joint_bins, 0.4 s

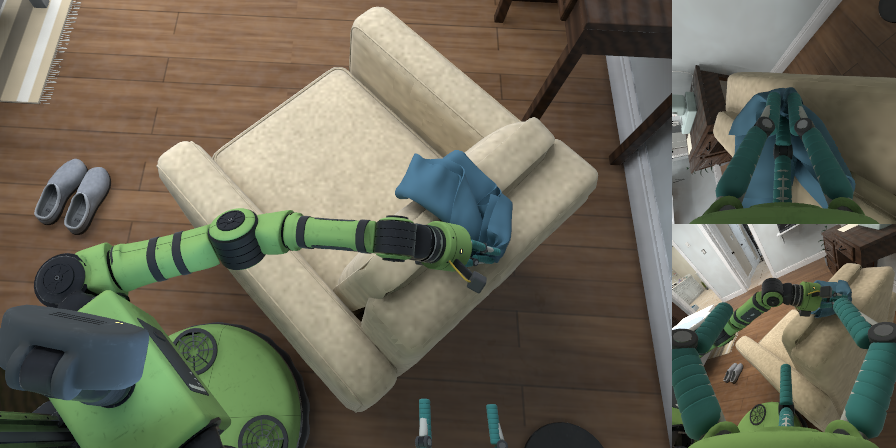R joints 45 56 36 108 -70 92 -15, 390 -345 1056, 68 73 -7, 73 -66 15, 102. L joints 93 -22 -60 34 -131 54 -11, 676 -233 866, 67 -49 -55, -74 -53 -42, 10. Torso joints 434. Camera 257 -273 1782, 25 28 -93, 75 -66 0

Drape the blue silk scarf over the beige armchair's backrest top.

128 128 128 128 128 128 128 255 128 128 128 128 129 128 126 103 128
